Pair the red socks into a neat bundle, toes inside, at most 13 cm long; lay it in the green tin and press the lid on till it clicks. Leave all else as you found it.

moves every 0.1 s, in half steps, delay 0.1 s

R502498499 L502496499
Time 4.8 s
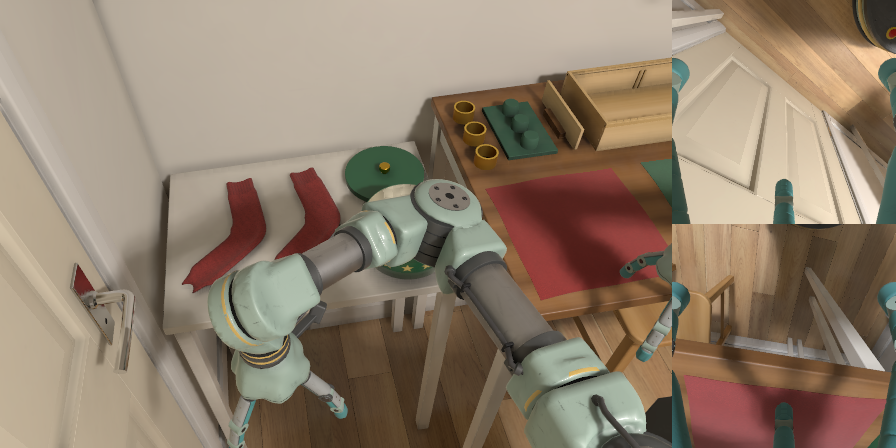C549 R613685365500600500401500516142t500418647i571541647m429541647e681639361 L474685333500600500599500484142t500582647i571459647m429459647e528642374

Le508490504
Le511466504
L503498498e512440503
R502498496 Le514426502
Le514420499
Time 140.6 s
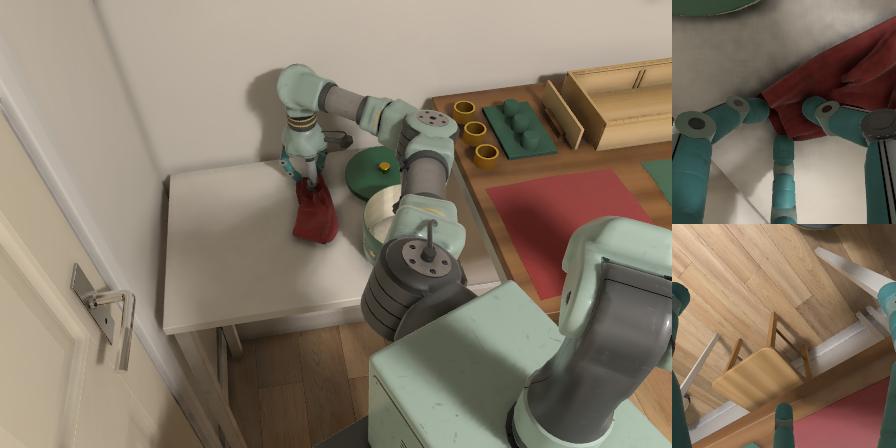C549 R608685354500600500450500587142t500418647i571541647m429541647e649640298 L475719476500600500530500405026t500524646i517490647m483490647e530660434

Lt500495500i495503500m505503500
Lt500495500i495503500m505503500
Lt500495500i495503500m505503500
Lt500496500i495503500m505503500
Lt500496500i495503500m505503500
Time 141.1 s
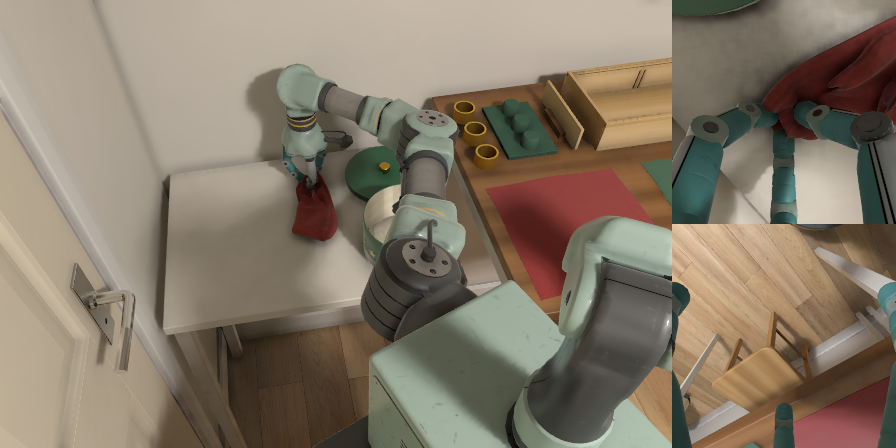C549 R608685354500600500450500587142t500418647i571541647m429541647e649640298 L475719476500600500530500405011t500516646i510494647m490494647e530660434

Lt500496501i495503500m505503500
Lt500496500i495503499m505503499
Lt500499500i494503499m506503499
Lt500498499i496502498m503502498
Lt500492497i489506494m511506494
Lt500486493i482510488m518510488
Lt500483491i478512485m522512485
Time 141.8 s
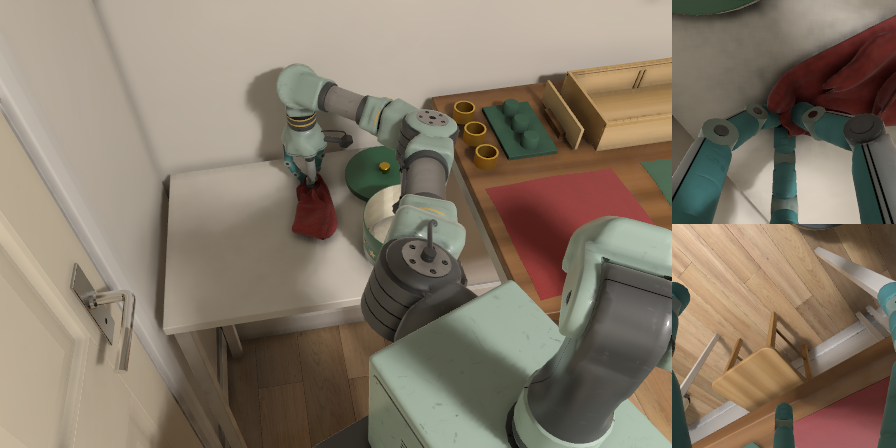C549 R608685354500600500450500587142t500418647i571541647m429541647e649640298 L475719476500600500530500405006t500514647i508496648m491496648e530660434

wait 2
L500498497
L500494497
L501484494
L501470489
L501456479
L503444472
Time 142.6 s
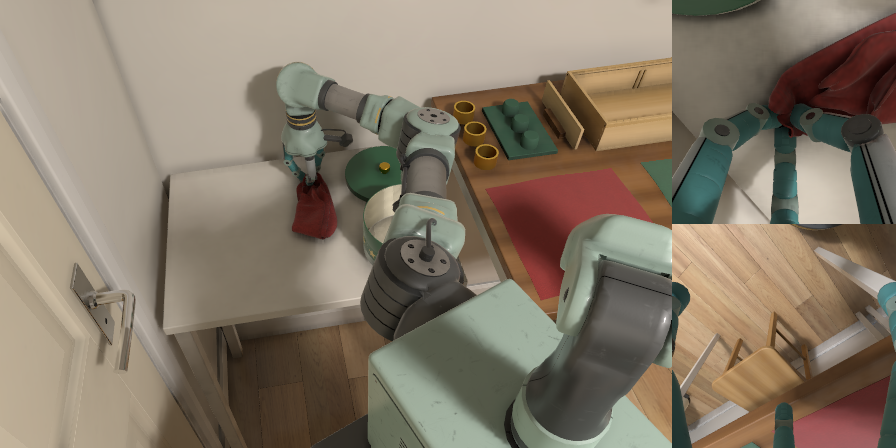C549 R608685354500600500450500586142t500418647i571541647m429541647e649640298 L475716475500600500530500404003t500513646i508497647m492497647e531658434

L503448469
L503458475
L502474483
L500484490
hold
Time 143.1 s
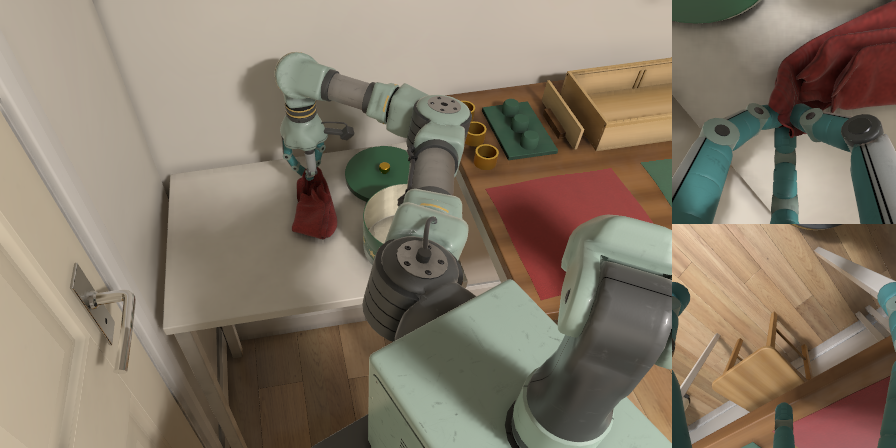C549 R608685354500600500450500587142t500418647i571541647m429541647e649640298 L475710472500600500530500404003t500513646i508497647m492497647e534653434

hold
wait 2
L501488489500502500500
L503478478500504500500
L506460459500508500500e529460498
L508446440500514500500e536444497
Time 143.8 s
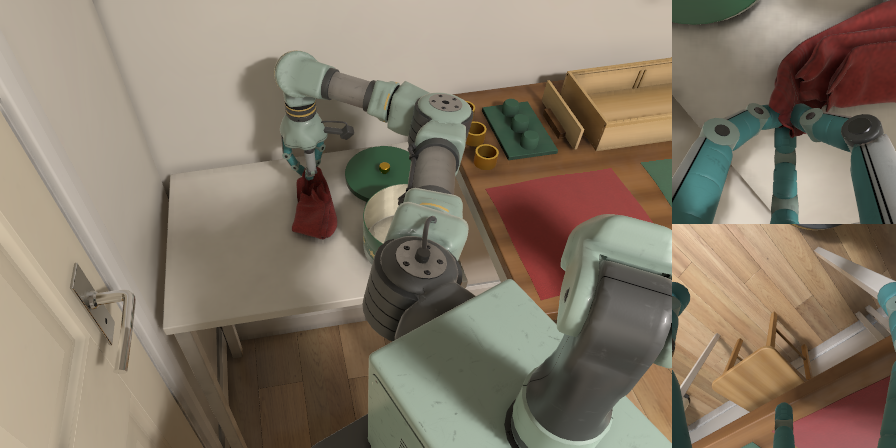C549 R608685354500600500450500587142t500418647i571541647m429541647e649640298 L476708470500600500529500404003t500513646i508497647m492497647e536650434

L512446422500520500500
L512452409500524500500
L512472406500524500500
L512486409500524500500
L510498426499520498500
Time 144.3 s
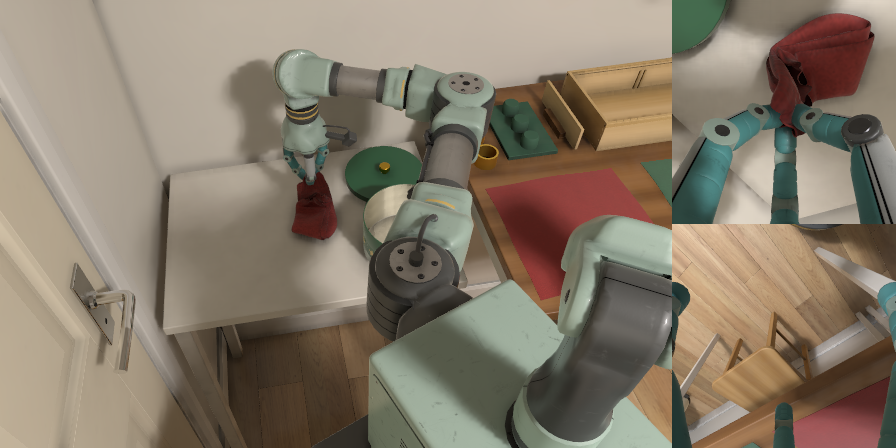C549 R608685354500600500450500587142t500418647i571541647m429541647e649640298 L478700455500600501516501401003t500513646i507497647m492497647e544640432

L508502443497516500500
L505502465
hold
hold
L499498496
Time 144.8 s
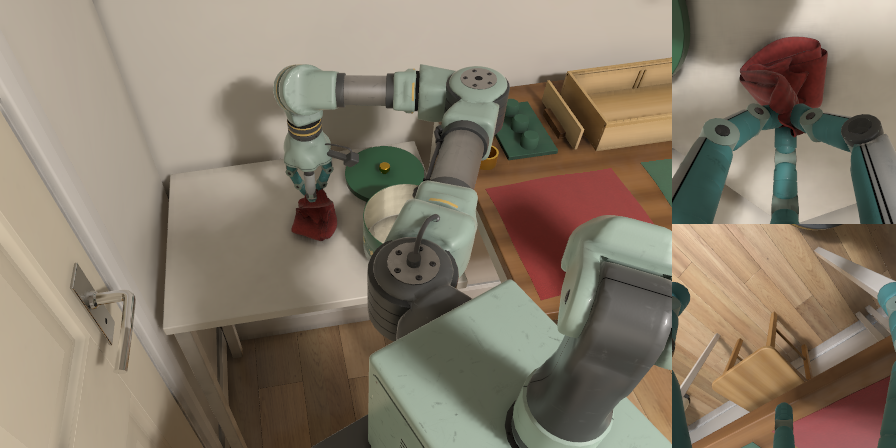C549 R608685354500600500450500587142t500418647i571541647m429541647e649640298 L479700447500600500507500400003t500513646i507497647m492497647e547639432

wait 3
L499498496i479511486
L499500493t500489494i486507490m515507490
L500504484t500498498i498500496m503500496
L501506479502502499500t500505500i507495499m494495499
L503510472t500506501i508494500m492494500
L503510469502504499500t500506501i509494501m492494501
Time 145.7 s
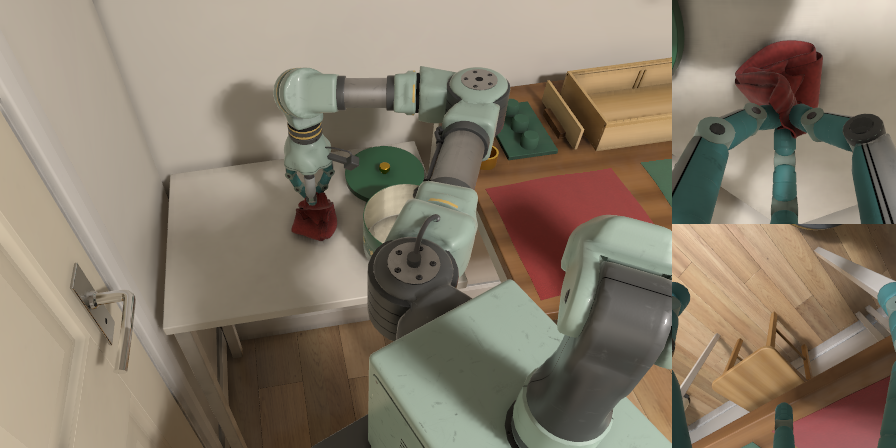C549 R608685354500600500450500587142t500418647i571541647m429541647e649640298 L479701445500600499507499400007t500514646i509496646m491495646e547639431

L504512461t500502501i505497501m496497501
L507512454t500503500i504498500m496498500
L508510443500502500500t500511500i509495500m491495500
L509506437t500519500i516491500m484491500
L508504443t500524500i521488500m479488500
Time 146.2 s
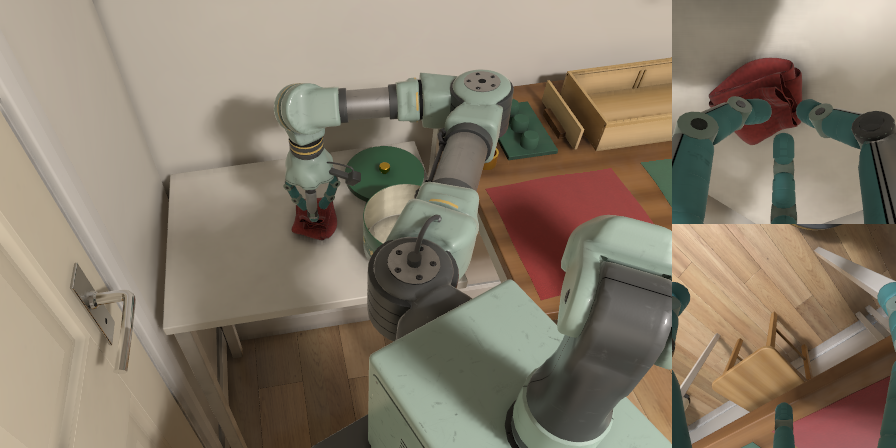C549 R608685354500600500450500587142t500418647i571541647m429541647e649640298 L480704437501600500505500400033t500525647i521488647m479488647e549640431

L505502455t500526500i524486500m476486500
L503500472t500526500i525486500m475486500
Lt500523499i522487499m478487499
Li514492499m486492499
hold
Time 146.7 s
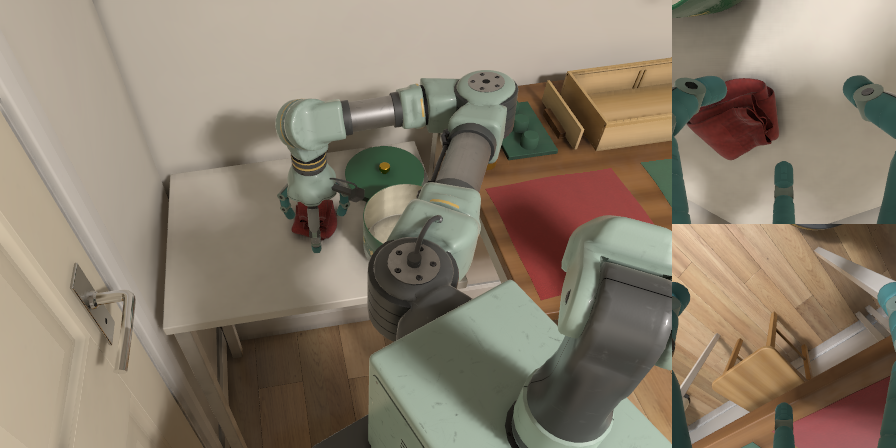C549 R608685354500600500450500587142t500418647i571541647m429541647e649640298 L481705430500600500505500400104t500561647i552470647m448470647e550640430

hold
hold
hold
L498496501500496500500
L498496504500492500500
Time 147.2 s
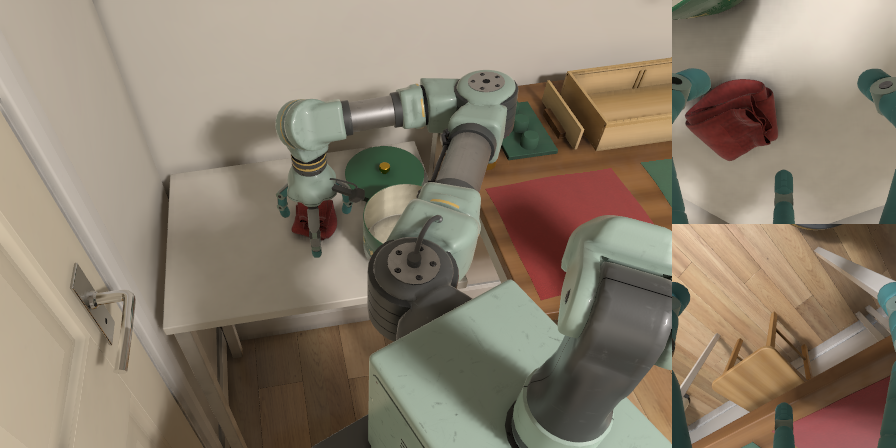C549 R608685354500600500450500587142t500418647i571541647m429541647e649640298 L481705430500600500505500400119t500568646i558466646m442466646e550640430

L498494507500482500500
L497492512500472500500
L498488517500462500500
L498488520500456500500
L496488521500454500500
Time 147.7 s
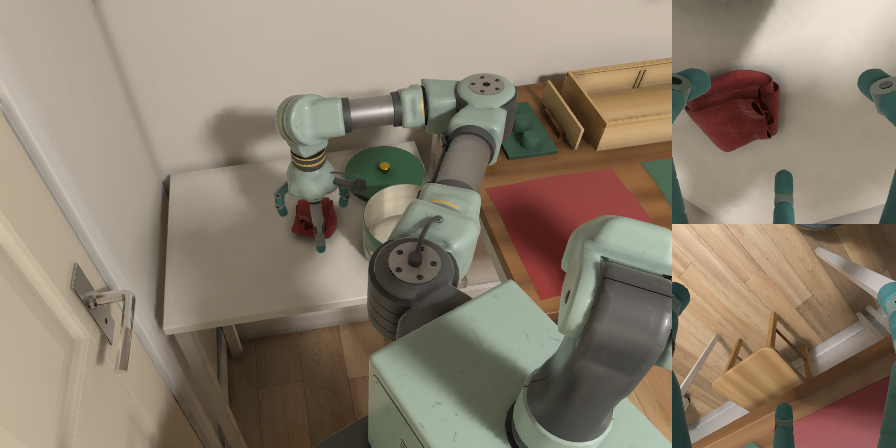C549 R608685354500600500450500587142t500418647i571541647m429541647e649640298 L481704433500600500520500402119t500568646i558466646m442466646e550641430

L497488522501452502500
L496486524501452502500
L497486522500452500500
L497486522500452500500
L496488524500452500500e496512501
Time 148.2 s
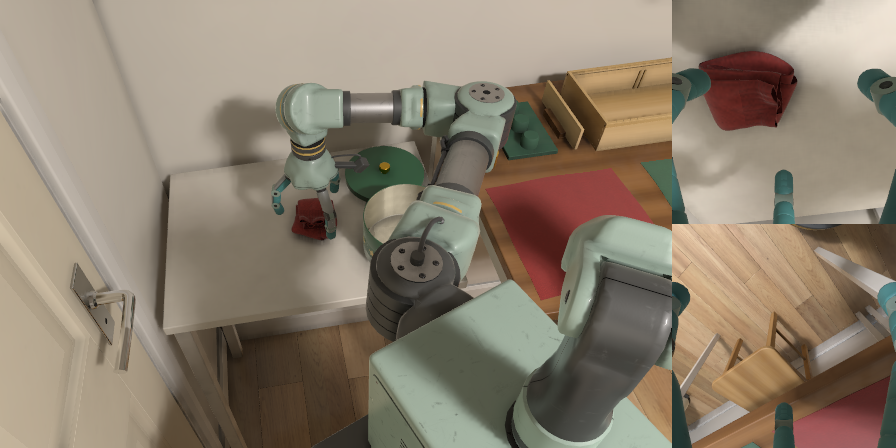C549 R608685354500600500450500587142t500418647i571541647m429541647e649640298 L481702438500600499552500415119t500568646i558466646m442466646e550645430

L496488524500452500500e496512501
L496488524500452500500e496512501
L496488521502454499500e493520501
L497488518503458500500e494522499
L498490514503468500500e499518498
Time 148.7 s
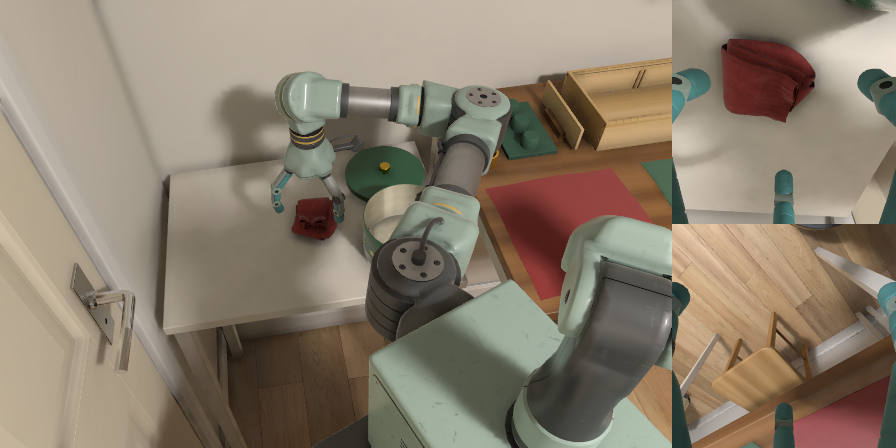C549 R608685354500600500450500587142t500418647i571541647m429541647e649639298 L480700443500600500576500435119t500568646i558466646m442466646e548648431

L497492510500478500500
L499494506500486500500
hold
hold
hold
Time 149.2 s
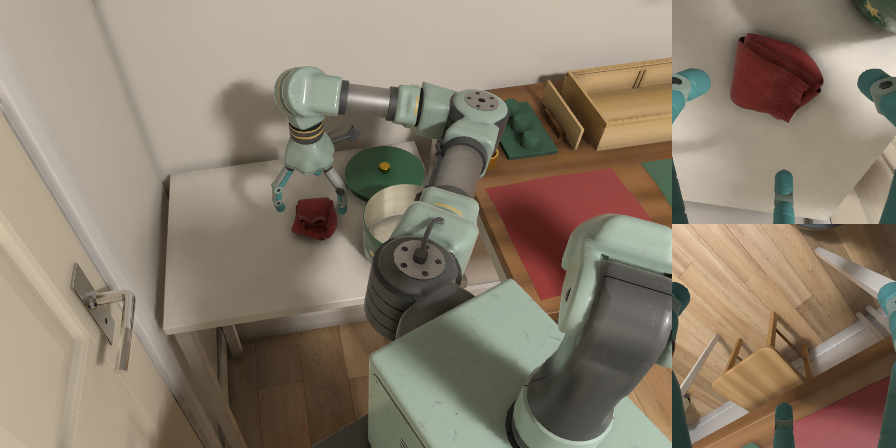C549 R608685354500600500450500587142t500418647i571541647m429541647e649640298 L480699444500600500582500443119t500568646i558466646m442466646e548649431

hold
L501518504t500496500i497502500m503502500
L502538512t500494501i494503501m505503501
L502562516t500497500i497502500m503502500
L501574514t500497501i496502501m504502501
L501578507t500501500i501500500m500500499
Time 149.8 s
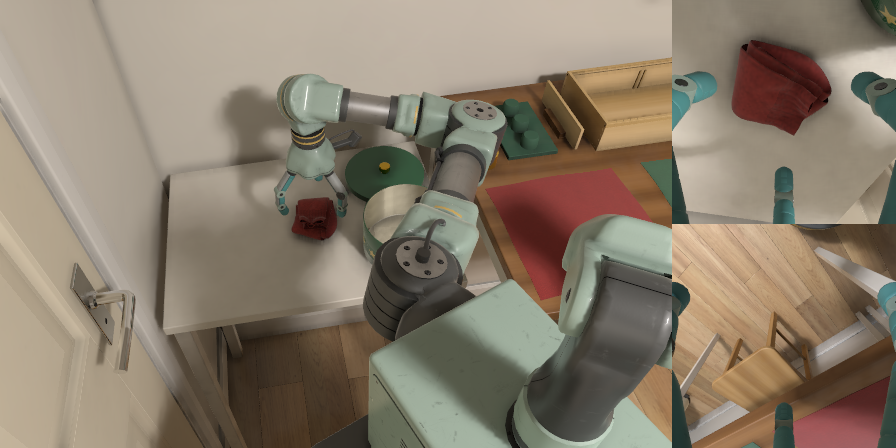C549 R608685354500600500450500587142t500418647i571541647m429541647e649640298 L480707447500600500582500443109t500563647i554469647m446469647e547656430

L498574501t500499500i496502500m504502500
L499558498i498501500m502501500
L499542496t500490500i491505500m509505500
Lt500489500i490506500m510506500
L500510497t500490500i490505500m510506500
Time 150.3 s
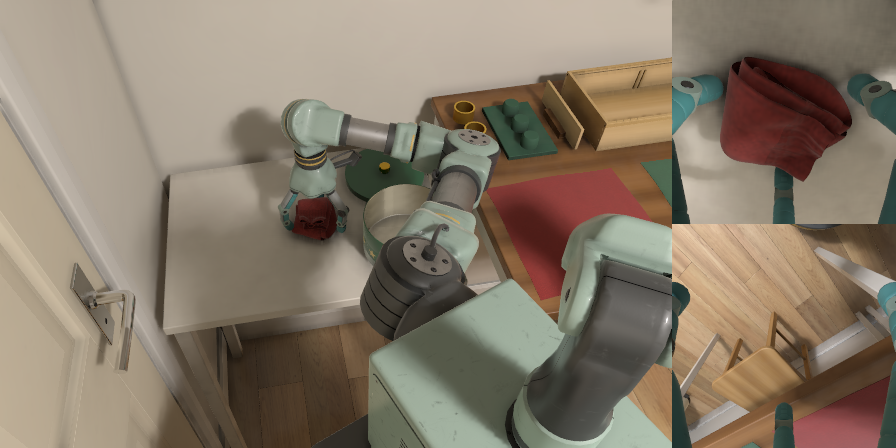C549 R608685354500600500450500587142t500418647i571541647m429541647e649640298 L480719447500600500582500443092t500555647i547473647m454473647e547666427

Lt500494500i490506500m510506500
Lt500495500i490506500m510506500
Lt500495500i490506500m510506500
Lt500490500i489506500m511506500
Lt500488500i495503500m505503500
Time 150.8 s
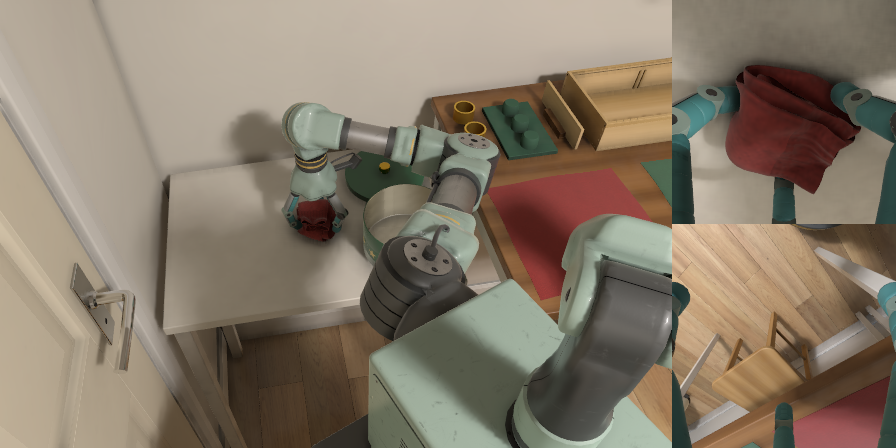C549 R608685354500600500450500587142t500418647i571541647m429541647e649640298 L480719447500600500582500443068t500547647i534480647m466480647e547667427

Lt500488500i495503500m505503500
Lt500498499i496502499m503502499
Lt500496499i490506498m509505498
Li498501499m501501499
Lt500493499i496502499m504502499
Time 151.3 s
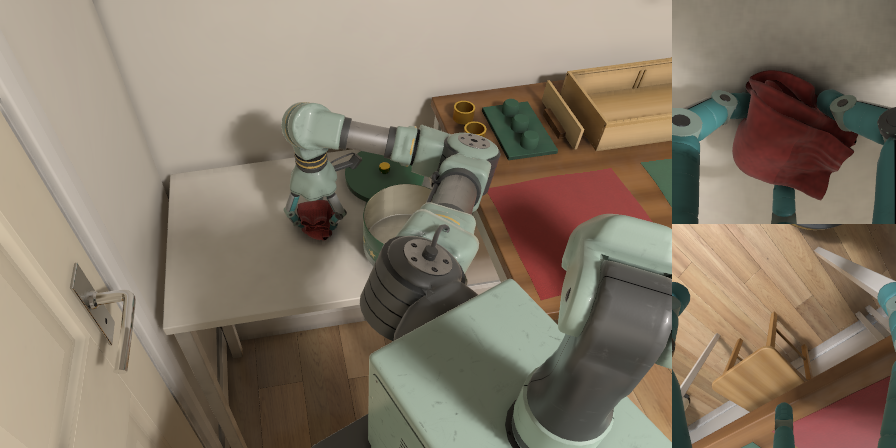C549 R608685354500600500450500587142t500418647i571541647m429541647e649640298 L480719447500600500582500443045t500535646i524486646m475486646e547667427

Lt500498500i503498501m498499501
Li498501500m502501500
Lt500497499i493504498m506504498
Lt500499500i498501500m501501500
Li503498501m497498501
Lt500500501i506496502m495497502
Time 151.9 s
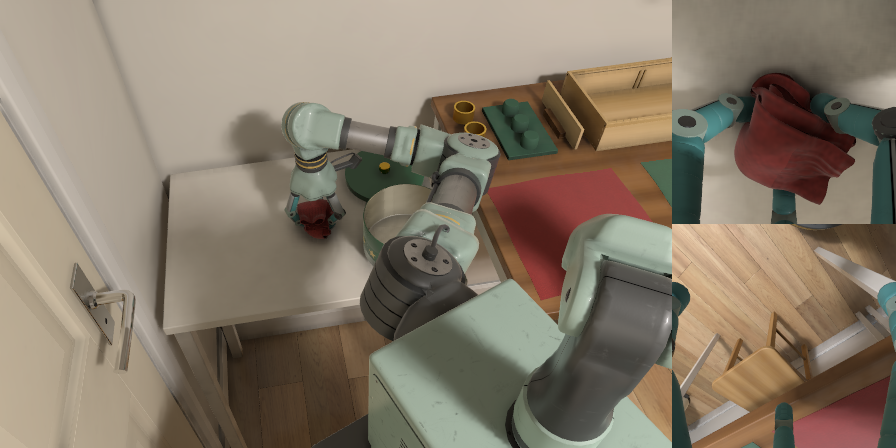C549 R608685354500600500450500587142t500418647i571541647m429541647e649640298 L480719447500600500582500443040t500531646i522487646m477487645e547667427

Lm497498501
Li502499500
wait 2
L499488498i500501500
L499476498
L499452498
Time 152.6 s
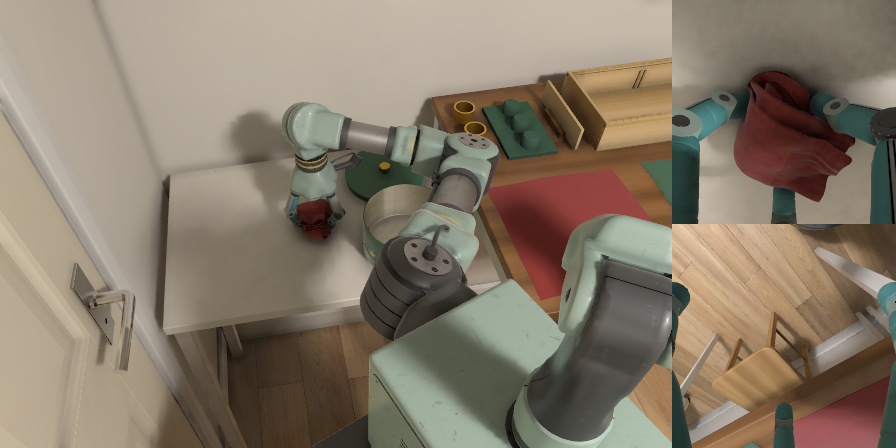C549 R608685354500600500450500587142t500418647i571541647m429541647e649640298 L480719447500600500582500443047t500531647i527484647m473484647e547666427

L499430496
L503408495
L508394494
L520384489
L527384486e531398501
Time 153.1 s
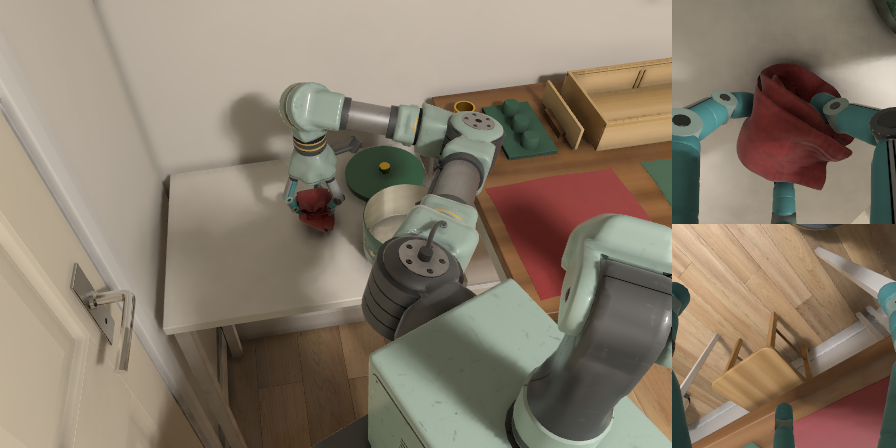C549 R608685354500600500450500587142t500418647i571541647m429541647e649640298 L481707447500600500582500443046t500531647i527485647m473484647e548656430

L530400483
L527422486
L517452489
L508474494
hold
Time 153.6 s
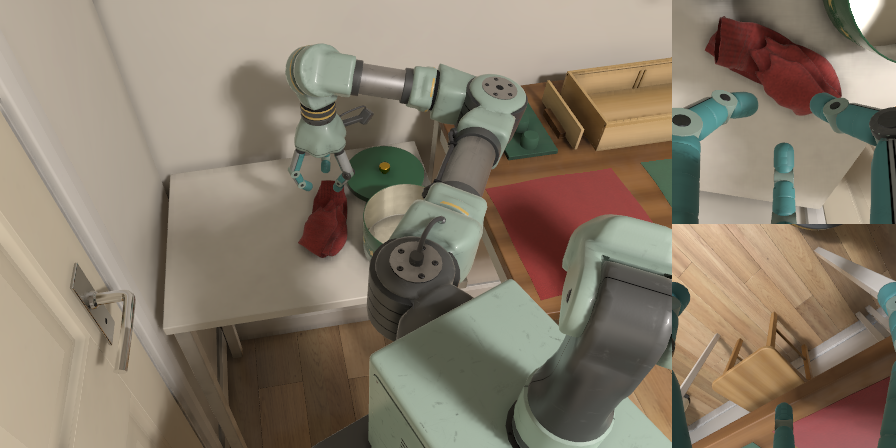C549 R608685354500600500450500587142t500418647i571541647m429541647e649640298 L486689445500600500582500443046t500531647i527485647m473484647e553640429

hold
hold
hold
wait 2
L500500500500504500500
L499502506500510500500
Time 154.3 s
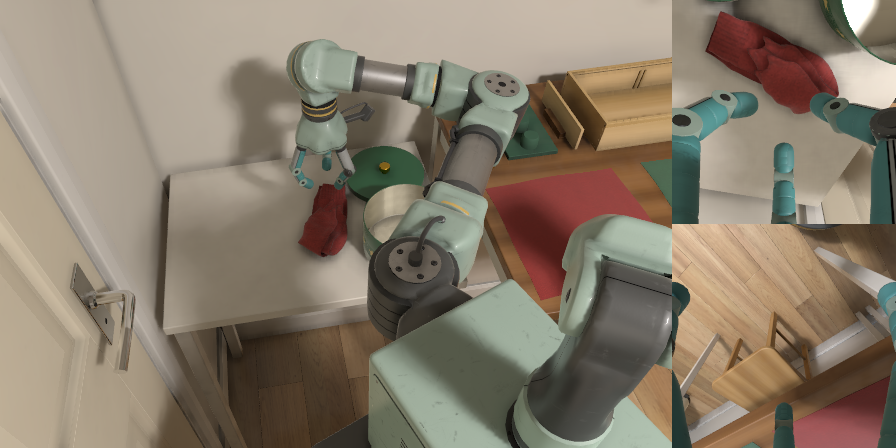C549 R608685354500600500450500587142t500418647i571541647m429541647e649640298 L486688445500600500582500443046t500531647i527485647m473484647e553639429

L500506513500520500500
L501512520500530500500
L500516526500538500500
L501520530500544500500
L501520533502548499500
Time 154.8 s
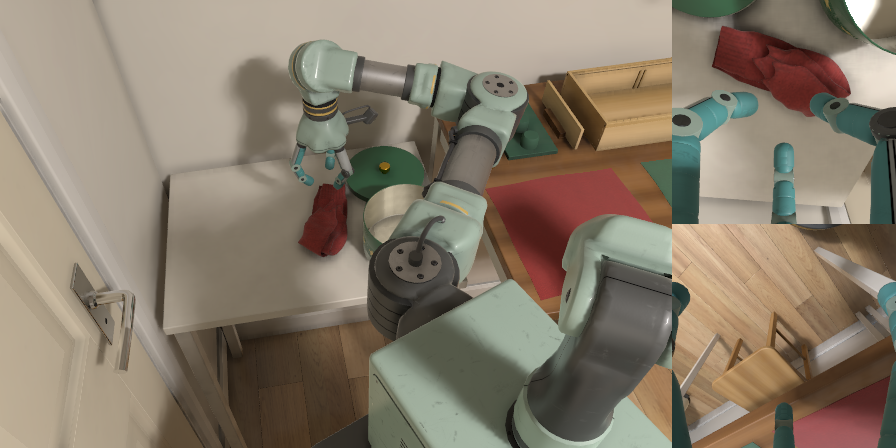C549 R608685354500600500450500587142t500418647i571541647m429541647e649640298 L486691449500600500570500429046t500531647i527485647m473484647e552640429

L501522533502550499500
L501522533502550499500
L502522534500550500500
L502522534501550502500
L502522534501550502500
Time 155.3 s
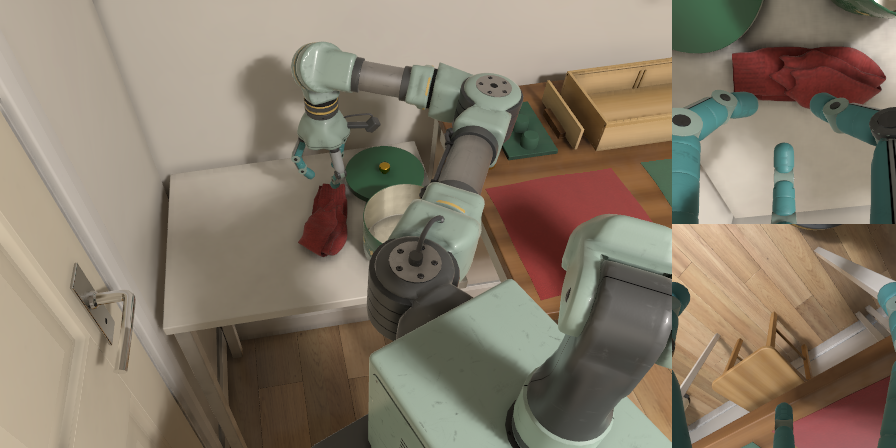C549 R608685354500600500450500587142t500418647i571541647m429541647e649640298 L487695455500600500546499411046t500531647i527485647m473484647e551641430

L502522534500550500500
L502522534502550499500
L502520534502550499500
L502522534502550499500e488502504
L502520532500548500500e488502504
